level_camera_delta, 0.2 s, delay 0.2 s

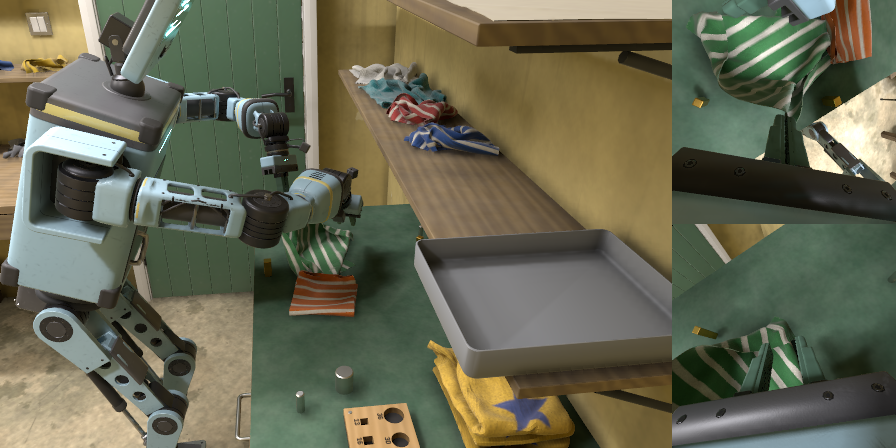R 30 717 1372, 16 80 58, 96 0 -27, 30. L -144 653 1382, 15 91 -39, -51 -27 -82, 2. Base. Camera 1600, 0 47 88, 100 0 0

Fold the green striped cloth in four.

R500500500500500500500 L497500497500500500499 B501502500
